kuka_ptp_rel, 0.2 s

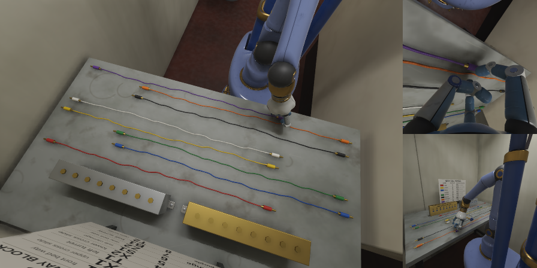R joints -3 -10 3 141 30 51 -105, 305 124 18, -1 38 -92, -3 92 38, 29, tips 0 28 99, 17 9 132, -17 9 132. Torso joints 397. Base. Camera 706 -96 676, -34 -9 -94, -30 95 2

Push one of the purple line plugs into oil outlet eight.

PTP_REL {A1 0.11, A2 0.41, A3 -0.34, A4 0.63, A5 0.36, A6 -0.85, A7 -0.78}
GRIP(28.8)
